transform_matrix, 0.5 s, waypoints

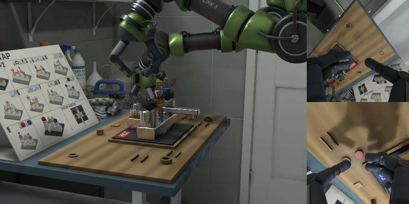R 580 -152 45, 0 0 -100, -88 47 0, 26, tips 0 -22 129, 12 21 130, -12 21 130. L 453 214 221, 0 0 -100, 74 67 0, 26, tips 0 22 129, 12 -21 131, -12 -21 130. Base. Camera 52 1174 379, 34 -92 -21, -94 -35 0
right matrix: -0.466 -0.885 -0.002 0.580 -0.885 0.467 -0.004 -0.152 0.004 0.000 -1.000 0.045; gripper: 0.026; thumb: 0.000 -0.022 0.129; index: 0.012 0.021 0.130; middle: -0.012 0.021 0.130
left matrix: -0.673 0.739 -0.002 0.453 0.739 0.673 -0.005 0.214 -0.002 -0.005 -1.000 0.221; gripper: 0.026; thumb: 0.000 0.022 0.129; index: 0.012 -0.021 0.131; middle: -0.012 -0.021 0.130
base: 0.000 0.000 0.000

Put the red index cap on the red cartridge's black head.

right matrix: -0.467 -0.884 -0.002 0.580 -0.884 0.467 -0.004 -0.152 0.005 0.000 -1.000 0.045
left matrix: -0.703 0.712 -0.002 0.448 0.712 0.703 0.005 0.268 0.005 0.002 -1.000 0.234; middle: -0.012 -0.021 0.131
